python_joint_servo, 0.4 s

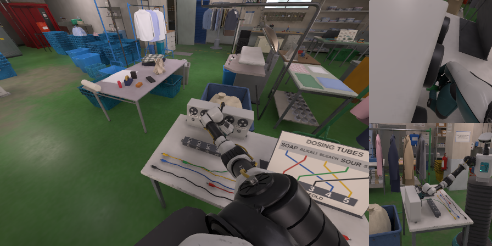R joints 26 36 58 -2 -97 141, 385 -645 882, 27 -26 -93, -88 -45 -13, 0, tips 12 37 104, 18 58 107, 6 46 63, -10 43 55, -22 42 51. Torso joints 408. Base. Head -36 42. Camera 59 -50 1518, 60 -44 -67, -59 -81 0
arm.servo_j([0.446, 0.628, 1.011, -0.032, -1.696, 2.463])
arm.gripper.move(0.000)
arm.move_thumb(0.012, 0.037, 0.104)
arm.move_index(0.018, 0.058, 0.107)
arm.move_middle(0.006, 0.046, 0.063)
arm.move_ring(-0.010, 0.043, 0.055)
arm.move_little(-0.022, 0.042, 0.051)
torso.move(0.408)
base.move(0.000, 0.000, 0.000)
head.move(-0.627, 0.733)

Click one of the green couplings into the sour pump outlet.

arm.servo_j([0.465, 0.635, 0.991, -0.035, -1.682, 2.446])
arm.move_thumb(0.020, 0.056, 0.093)
arm.move_index(0.024, 0.036, 0.093)
arm.move_middle(0.006, 0.045, 0.063)
arm.move_ring(-0.010, 0.044, 0.055)
arm.move_little(-0.021, 0.042, 0.051)
